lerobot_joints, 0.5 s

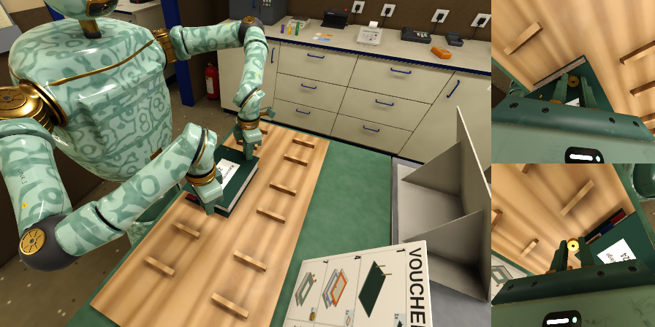R joints 77 33 -63 105 130 -141 -120, 475 -150 109, 0 0 -100, -87 50 0, 21. L joints 112 28 -112 103 122 -85 142, 473 108 80, 1 -1 -100, 71 -70 1, 21. Torso joints 300. Base. Camera 701 -408 609, -29 63 -72, 90 43 2
{"right_j1.pos": 77.5, "right_j2.pos": 32.6, "right_j3.pos": -62.8, "right_j4.pos": 105.2, "right_j5.pos": 130.4, "right_j6.pos": -140.5, "right_j7.pos": -120.0, "right_grip.pos": 19, "left_j1.pos": 111.8, "left_j2.pos": 27.5, "left_j3.pos": -112.2, "left_j4.pos": 103.1, "left_j5.pos": 122.4, "left_j6.pos": -84.9, "left_j7.pos": 142.0, "left_grip.pos": 19, "t1.pos": 300.0, "forward.pos": 0.0, "left.pos": 0.0, "turn_left.pos": 0.0}

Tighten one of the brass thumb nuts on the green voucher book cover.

{"right_j1.pos": 77.5, "right_j2.pos": 32.7, "right_j3.pos": -62.8, "right_j4.pos": 105.2, "right_j5.pos": 130.4, "right_j6.pos": -140.5, "right_j7.pos": -120.0, "right_grip.pos": 13, "left_j1.pos": 108.0, "left_j2.pos": 28.7, "left_j3.pos": -107.4, "left_j4.pos": 103.0, "left_j5.pos": 121.5, "left_j6.pos": -89.6, "left_j7.pos": 115.4, "left_grip.pos": 13, "t1.pos": 300.1, "forward.pos": 0.0, "left.pos": -0.1, "turn_left.pos": 0.0}
